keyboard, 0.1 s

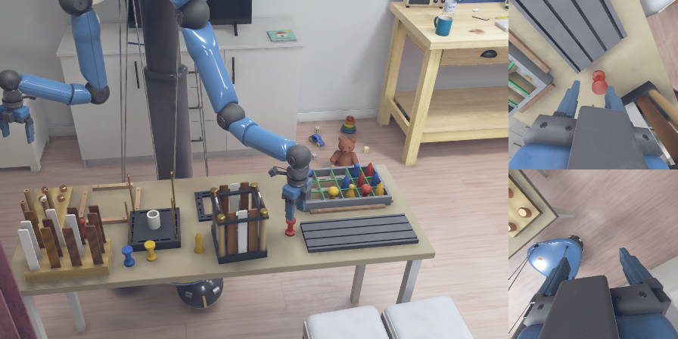R -860 1065 1642, -9 99 -6, -96 -7 28, 94. L 152 1137 1315, 1 100 0, -65 1 -76, 49. Base. Camera 1226, 1 59 81, 100 -1 0

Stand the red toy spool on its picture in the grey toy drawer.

L> a3 f1 s3
